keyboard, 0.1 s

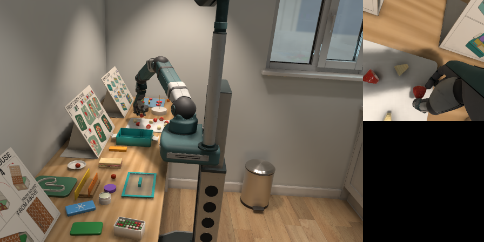R -206 708 1942, 52 80 -30, -70 60 39, 4, tips 17 41 124, 16 76 108, 6 44 74. Base. Camera 1621, 2 36 93, 100 -6 0

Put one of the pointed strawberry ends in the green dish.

> a1 r7 s13 q1 x4
